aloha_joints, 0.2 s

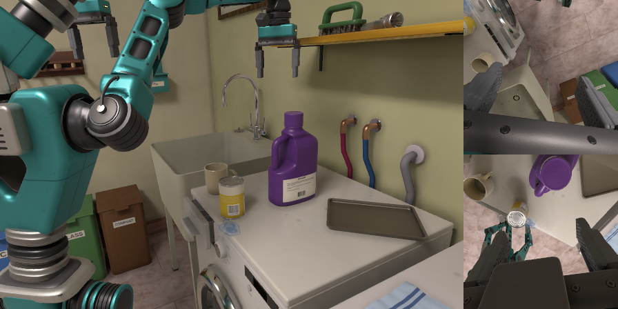R joints 141 5 113 63 34 94 133, 406 -513 1256, 0 1 -100, -21 -98 -1, 88. L joints 155 2 -102 76 -25 100 -108, 279 -53 1331, 0 0 -100, 0 100 0, 94. Torso joints 230. Camera -455 -547 1311, 93 19 -32, 18 -98 -5
[2.702, 0.040, -1.778, 1.324, -0.445, 1.740, -1.879, 1.00, 2.461, 0.086, 1.980, 1.103, 0.587, 1.647, 2.329, 0.94, 0.230]

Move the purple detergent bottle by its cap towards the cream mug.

[2.701, 0.039, -1.778, 1.322, -0.445, 1.741, -1.880, 1.00, 2.363, 0.167, 1.996, 1.020, 0.636, 1.595, 2.441, 0.94, 0.230]
